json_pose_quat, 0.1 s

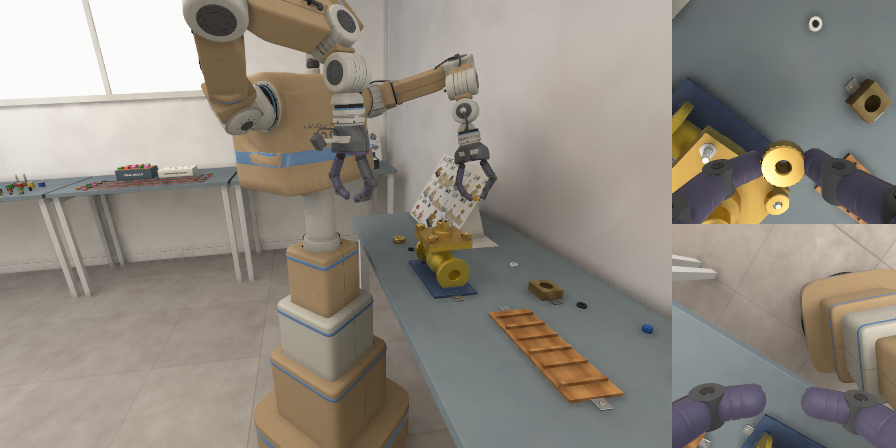R 326 -248 317, 0 0 -100, -97 23 0, 18, tips 0 -18 131, 0 17 131. L 430 202 235, 23 -5 -97, 97 5 22, 19, tips 0 18 145, 0 -18 145. Base. Camera 724 -770 504, -61 72 -34, 77 63 -5
{"right": {"position": [0.326, -0.248, 0.317], "rotation": [0.000, -0.621, 0.784, 0.000], "gripper": 0.018, "thumb": [0.000, -0.018, 0.131], "index": [0.000, 0.017, 0.131]}, "left": {"position": [0.430, 0.202, 0.235], "rotation": [0.098, 0.687, 0.718, 0.062], "gripper": 0.019, "thumb": [0.000, 0.018, 0.145], "index": [0.000, -0.018, 0.145]}, "base": [0.000, 0.000, 0.000]}

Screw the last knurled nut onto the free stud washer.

{"right": {"position": [0.325, -0.248, 0.316], "rotation": [0.001, -0.621, 0.784, 0.000], "thumb": [0.000, -0.019, 0.131]}, "left": {"position": [0.390, 0.177, 0.236], "rotation": [0.105, 0.670, 0.734, 0.051], "gripper": 0.005, "thumb": [0.000, -0.006, 0.133], "index": [0.000, 0.016, 0.127]}}
